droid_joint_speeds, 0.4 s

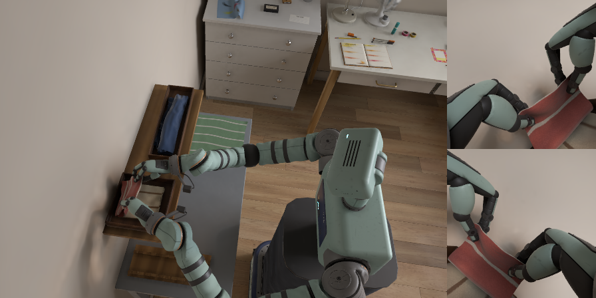R joints 68 14 -19 85 17 -63 56, 701 -16 1173, 72 27 -64, 65 6 75, 1, tips 12 27 106, 17 40 105, 2 41 106. L joints 70 35 -30 85 38 -45 52, 709 66 1174, 66 -39 -64, -63 17 -76, 0, tips 13 -29 106, 18 -40 105, 2 -38 105. Torso joints 246. Base. Camera 406 457 2111, 3 -55 -83, -99 -11 4

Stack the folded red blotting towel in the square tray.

[-0.15, -0.04, 0.02, 0.25, 0.13, -0.29, 0.02, 1.00, 0.000, 0.000, 0.000, 0.000, 0.000, 0.000, 0.000, 0.000, 0.000, -0.14, 0.03, 0.02, 0.29, 0.04, -0.32, 0.18, 1.00, 0.000, 0.000, 0.000, 0.000, 0.000, 0.000, 0.000, 0.000, 0.000, 0.000, 0.000, 0.000, 0.000]
